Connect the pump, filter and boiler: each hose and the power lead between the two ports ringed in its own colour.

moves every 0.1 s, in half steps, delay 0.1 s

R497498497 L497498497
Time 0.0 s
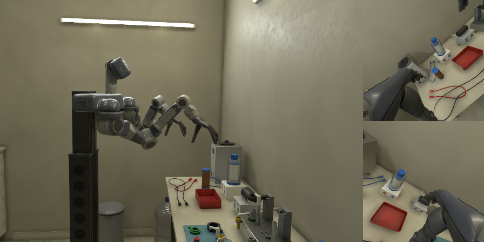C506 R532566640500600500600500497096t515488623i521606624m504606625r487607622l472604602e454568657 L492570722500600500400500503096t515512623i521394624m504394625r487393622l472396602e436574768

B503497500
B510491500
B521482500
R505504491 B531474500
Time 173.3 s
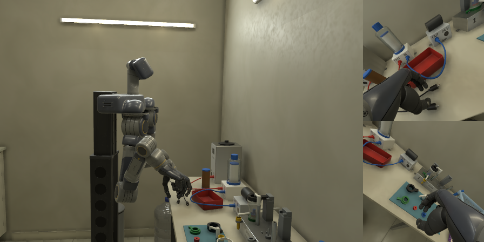C506 R495607547501600500599499513023t515528624i524566626m507566625r490540566l479540559e440615577 L506642647505599488402502481024t515473624i523434625m506434625r490460566l479461559e451612719

hold
L504510495
L508520491e488504487
L515522489
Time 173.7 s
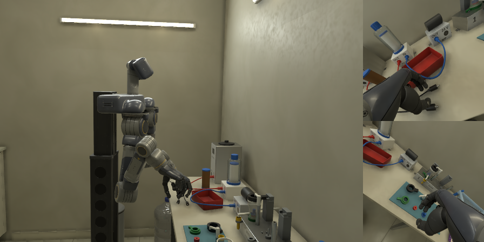C506 R495607547501600500599499513023t515528624i524566626m507566625r490540566l479540559e440615577 L507644646504599488402502481024t515473624i523434625m506434625r490460566l479461559e450613718

L517518486
L519518484
L518518489
L511520494
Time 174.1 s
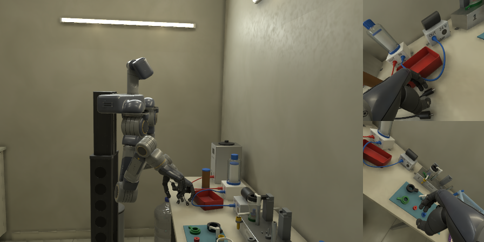C506 R495607547501600500599499513023t515528624i524566626m507566625r490540566l479540559e440615577 L511648643504599488402502481023t515473624i523435625m506434625r490460566l479461559e449614714

L504520498
L499516502i501499500
L499512502
L499508502
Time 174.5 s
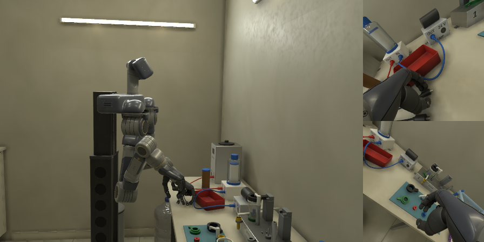C506 R495607547501600500599499513023t515528624i524566626m507566625r490540566l479540559e440615577 L512651642505599488402503481023t515473624i524434625m506435625r490460566l479461559e449614714

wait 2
Lt500495500i500505500m500504500
L499508502
hold
Lt501494500i500505500m500504501
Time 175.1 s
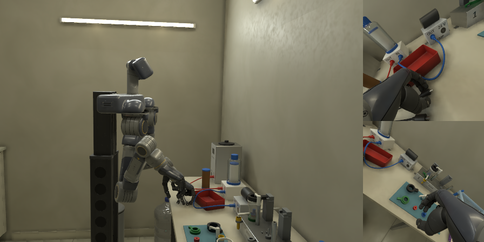C506 R495607547501600500599499513023t515528624i524566626m507566625r490540566l479540559e440615577 L511651642505599488402502481018t514471625i524438625m506438625r490460566l479461559e449614714

Li500505500m500504501
Lt501494499i500505500m500504500
Lt500499499m500499500
Lt501487496i499505498m500505498r500500499l500500499
